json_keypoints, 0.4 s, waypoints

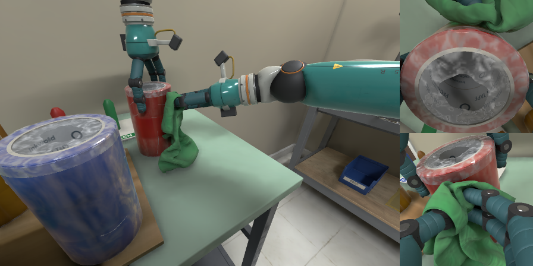R 565 36 138, 34 90 -26, 88 -40 -24, 0, tips 0 -10 144, 12 5 145, -12 5 145. L 586 101 145, 0 -1 -100, -99 15 0, 97, tips 0 57 146, 12 -57 146, -12 -59 146. Base. Head -2 30. Camera 198 -3 265, 87 -3 -50, -3 -100 0
{"right": {"points": [524.1, -72.5, 169.4, 555.9, 39.9, 140.1, 573.5, 31.8, 135.2], "thumb": [0.0, -10.1, 144.2], "index": [11.5, 4.6, 145.0], "middle": [-11.5, 5.2, 145.2]}, "left": {"points": [585.9, 103.0, 264.9, 528.1, 110.4, 144.7, 644.2, 92.6, 145.1], "thumb": [0.0, 56.9, 145.6], "index": [11.5, -56.8, 146.3], "middle": [-11.5, -58.6, 146.3]}, "base": [0.0, 0.0, 0.000], "head": [-0.035, 0.523]}

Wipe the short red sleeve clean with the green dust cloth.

{"right": {"points": [522.6, -70.4, 161.9, 554.2, 42.1, 133.0, 571.9, 34.1, 128.1], "thumb": [0.0, 16.6, 127.8], "index": [11.5, -14.8, 134.2], "middle": [-11.5, -16.4, 133.6]}, "left": {"points": [585.2, 101.7, 262.0, 537.6, 80.9, 142.2, 632.3, 121.0, 141.7], "thumb": [0.0, 21.3, 142.7], "index": [11.5, -25.5, 145.4], "middle": [-11.5, -28.2, 145.7]}, "base": [-0.3, 0.2, 0.000]}
